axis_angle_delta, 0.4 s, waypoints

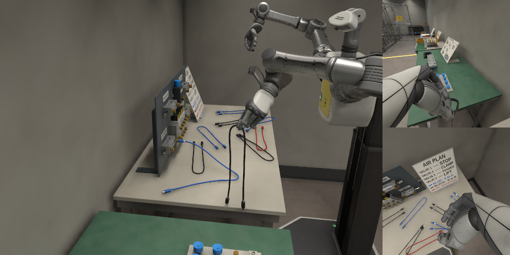R 464 -497 465, -13 74 -66, 60 -47 -64, 24, tips 15 30 134, 25 71 135, 6 70 135, -11 71 131. L 495 488 339, 56 0 -83, 0 -100 0, 0, tips 18 -40 123, 19 -58 125, 7 -49 68, -11 -47 60. Base. Camera 471 1555 759, 16 -91 -37, -99 -17 0

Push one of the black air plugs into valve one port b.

right position: 0.0 0.0 0.0; gripper: 2.4; thumb: 0.0 -0.1 -0.1; index: 0.0 0.0 0.0; middle: 0.0 0.1 0.0
left position: 0.0 0.0 0.0; gripper: 0.1; thumb: 0.1 -1.0 -0.3; index: 0.2 1.0 -0.5; middle: 0.0 0.0 0.0; ring: 0.0 0.1 0.1
base: 0.0 0.0 0.0
